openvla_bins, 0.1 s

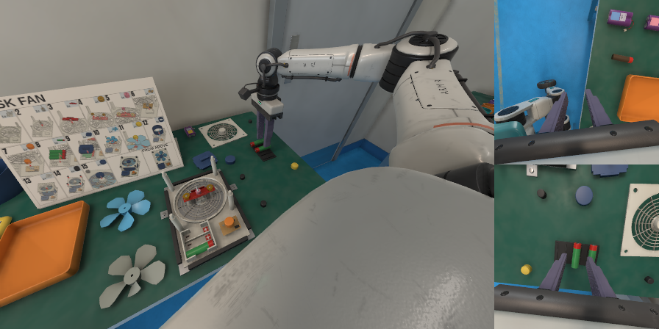R 62 -96 633, 0 70 72, -42 -65 64, 44. L -408 299 141, 0 70 71, -67 -53 52, 40. Base. Head -42 46. Camera 444, 0 -69 -72

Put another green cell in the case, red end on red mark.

128 131 130 128 126 127 64 128 128 128 128 128 128 79 128 128 128 128 128
